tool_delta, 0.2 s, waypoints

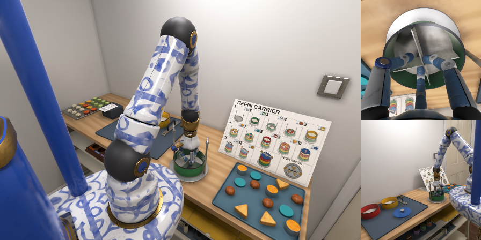R 43 591 654, 1 100 0, -17 0 99, 17, tips 0 -25 147, 11 6 147, -11 6 147. Base. Camera 648, 0 50 87, 100 0 0

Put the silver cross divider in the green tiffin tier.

R500500500500500500498t500501500i504502500m496502500 B500500500
